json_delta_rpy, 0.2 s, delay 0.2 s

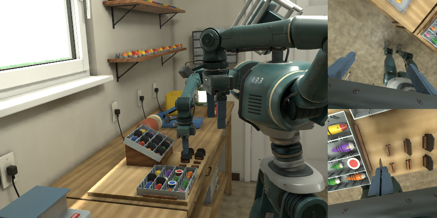R 329 -236 102, 0 0 -100, -36 -93 0, 1. L 314 274 376, 0 0 -100, 0 -100 0, 110. Base. Camera 517 1134 603, -7 -97 -22, -100 8 -5

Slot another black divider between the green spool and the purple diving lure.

{"right": {"position": {"x": 37.5, "y": 37.7, "z": -0.2}, "grip": 0.00}}
